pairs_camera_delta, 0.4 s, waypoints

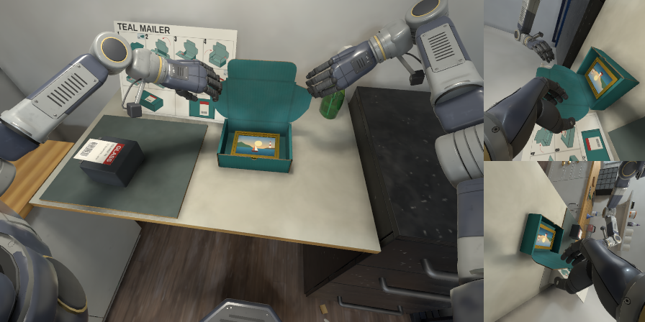R 212 -202 614, -42 -2 91, -71 63 -31, 40, tips 15 20 124, 21 75 125, 4 75 125, -13 75 122, -27 76 109. L -101 -173 620, 21 10 97, -98 3 20, 42, tips 15 -17 125, 21 -74 126, 4 -74 125, -13 -75 122, -28 -77 109. Base. Head 8 52. Camera 1478, 0 -61 -79

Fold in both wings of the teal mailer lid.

R: position x=+0 y=+0 z=+0 rotation rx=+0.0 ry=+0.0 rz=+0.0 grip=+1 thumb thumb_x=+0 thumb_y=+0 thumb_z=+0 middle middle_x=+0 middle_y=+1 middle_z=+1 ring ring_x=+0 ring_y=+0 ring_z=+0 little little_x=+0 little_y=+0 little_z=+0 | L: position x=-14 y=-37 z=+6 rotation rx=+11.8 ry=+13.9 rz=+27.1 grip=-3 thumb thumb_x=+0 thumb_y=-3 thumb_z=+0 index index_x=+0 index_y=+0 index_z=+0 middle middle_x=+0 middle_y=+0 middle_z=+0 ring ring_x=+0 ring_y=+0 ring_z=+0 little little_x=+0 little_y=+1 little_z=+0 | base forward=+0 left=+0 turn_left=+0.0 | head pan=-0.1 tilt=+0.0
